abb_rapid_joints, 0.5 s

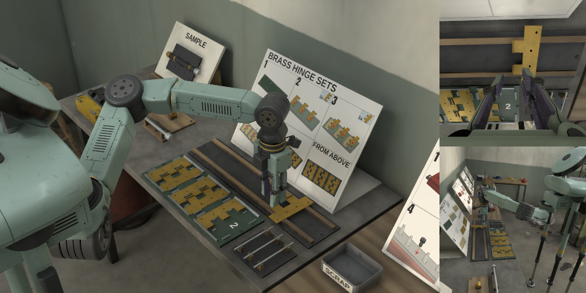R joints -44 110 85 103 69 91 -57, 700 -85 63, 0 0 -100, -5 -100 0, 36. Torso joints 570. Camera -57 -908 1025, 48 65 -59, 78 -62 -5
MoveAbsJ [-44.2,110.1,84.8,103.1,69.1,90.5,-57.3], vmax, fine, tool0;
g_MoveTo 35.6;
Set_torso [569.6];

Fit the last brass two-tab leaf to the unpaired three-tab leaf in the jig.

MoveAbsJ [-35.9,109.0,88.0,95.4,70.8,89.9,-56.7], vmax, fine, tool0;
